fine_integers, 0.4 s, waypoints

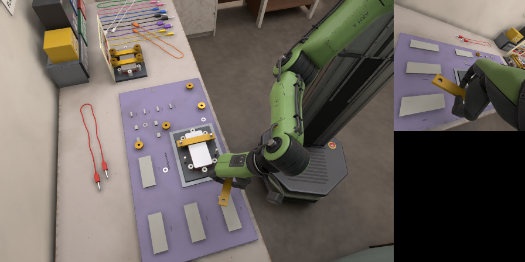R 486 -518 92, 6 6 -100, -21 -98 -7, 9, tips 17 30 107, 18 63 108, 7 45 62, -10 43 56. Base. Camera 703 -580 728, -51 -6 -86, -12 99 1
48607,-51841,9176,-30600,3301,-887,874,1656,2987,10660,1768,6258,10829,663,4463,6235,-998,4336,5574,0,0,0

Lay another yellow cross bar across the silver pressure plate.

44680,-55199,8845,-29405,10087,-666,0,1602,3364,10370,1892,5590,10523,663,4466,6226,-997,4344,5576,0,0,3
